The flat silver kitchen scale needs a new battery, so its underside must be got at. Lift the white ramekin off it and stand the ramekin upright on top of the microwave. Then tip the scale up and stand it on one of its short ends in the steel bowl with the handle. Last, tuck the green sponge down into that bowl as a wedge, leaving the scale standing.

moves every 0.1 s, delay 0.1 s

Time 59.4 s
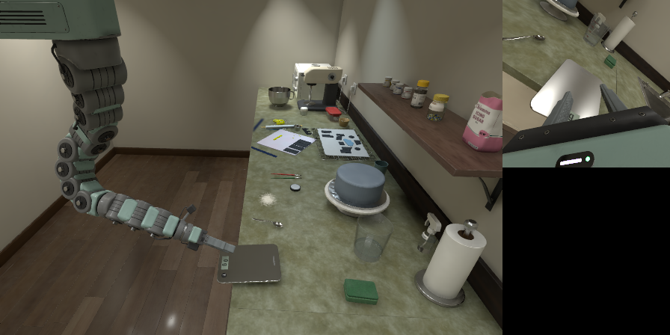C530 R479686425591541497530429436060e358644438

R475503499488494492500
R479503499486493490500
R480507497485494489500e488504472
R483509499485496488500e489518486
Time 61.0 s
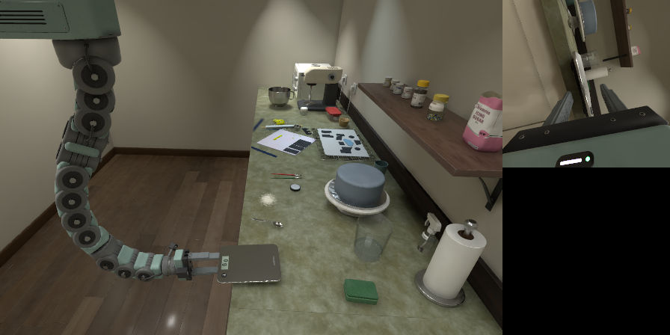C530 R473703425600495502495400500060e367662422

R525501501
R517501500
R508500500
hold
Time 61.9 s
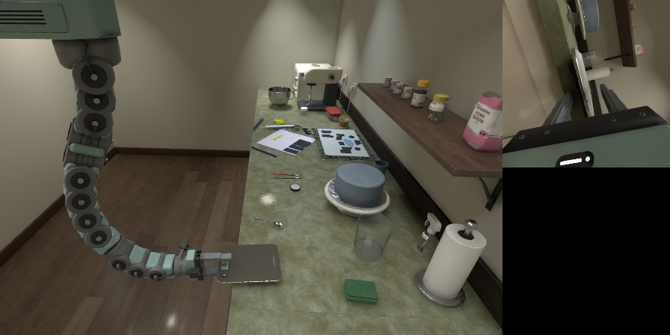C530 R481703425600496502496400500054e373663422

R500500500500500500460
R500500500500500500460
R500500500500500500464
hold
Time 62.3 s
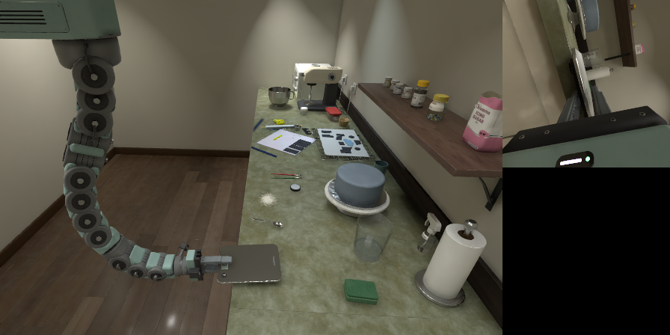C530 R481704425600496502496400500015e373663422

hold
hold
hold
hold
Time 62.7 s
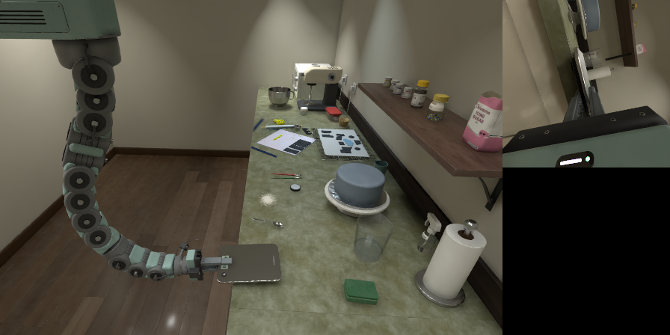C530 R481704425600497502497400500014e372663422

R500498500
R500490500
R500480501
R500469507500499498500
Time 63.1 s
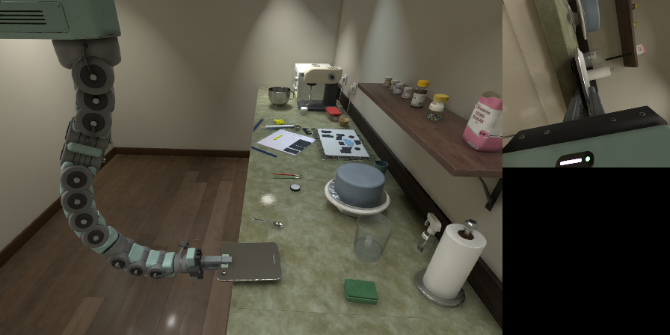C530 R481700426600499502499400500014e369661421

R501462516500498498500
R501463530500496498500
R500471542500494498500
R502478551500493498500
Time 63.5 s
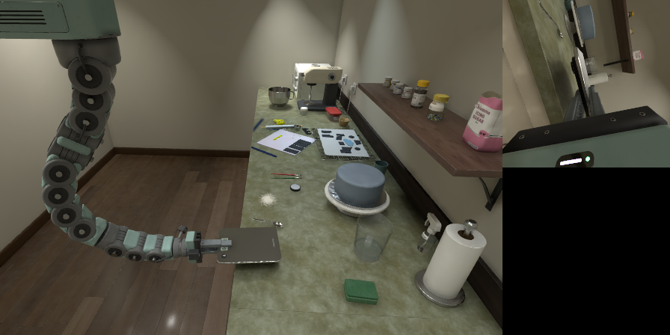C530 R481687438600500507500400500014e363655423

R501483554499492498500
R501486556499492499500
R501486556500492499500
R501486557500492500500
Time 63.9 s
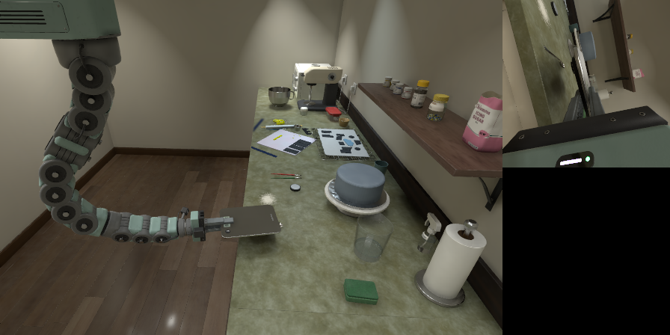C530 R481681462598502518502400501014e362655432

R501486556500492500500
R501486556500492499500
R501486556500492499500
R500488557500491500500
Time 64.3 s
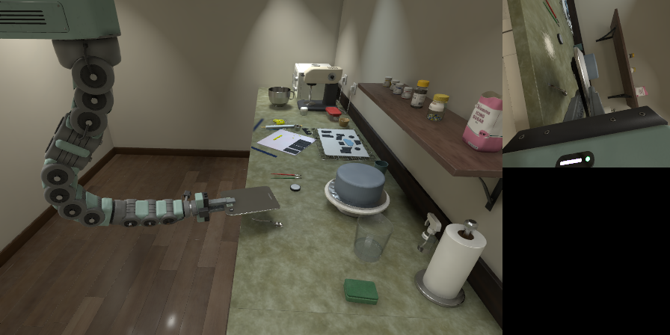C530 R482676485596504529504400502014e363655443

R500486556501491500500
R500486557500492500500
R500484557500492500500
R501484558500492500500
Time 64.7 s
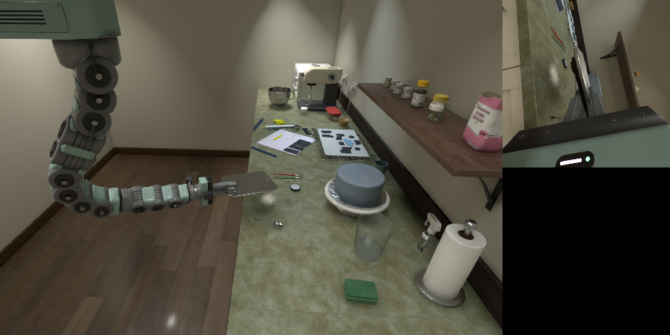C530 R481670509591508540507400504014e366654454

R502484556500492500500
R501485557499491502500
R502482555498491502500
R503481555497491503500
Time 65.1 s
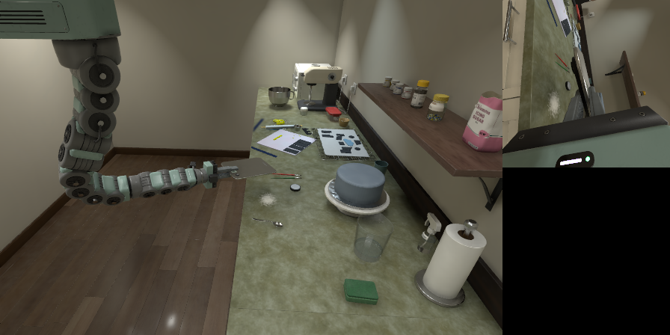C530 R482664532585513550511401508014e370650469

R503481555496491504500
R504479555496491504500
R504478555496490504500
R504478554495490505500e521474543
